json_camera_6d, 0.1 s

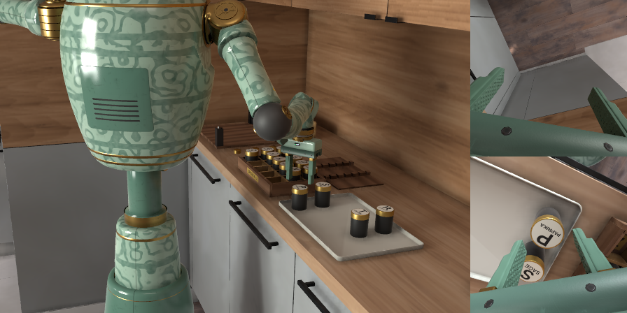R 191 61 1724, 0 96 30, -81 -18 56, 62. L -533 -333 2078, -1 95 30, -98 -7 19, 110. Base. Camera 674, 1 -95 -30
{"right": {"position": [0.191, 0.061, 1.724], "rotation": [-0.582, 0.238, -0.777, -0.813, -0.176, 0.555], "gripper": 0.062}, "left": {"position": [-0.533, -0.333, 2.078], "rotation": [-0.204, 0.292, -0.934, -0.979, -0.070, 0.192], "gripper": 0.110}, "base": [0.000, 0.000, 0.000]}

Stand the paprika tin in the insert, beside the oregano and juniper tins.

{"right": {"position": [0.191, 0.068, 1.725], "rotation": [-0.583, 0.238, -0.777, -0.813, -0.175, 0.556], "gripper": 0.062}, "left": {"position": [-0.533, -0.333, 2.078], "rotation": [-0.204, 0.292, -0.934, -0.979, -0.070, 0.192], "gripper": 0.110}, "base": [0.000, 0.000, 0.000]}
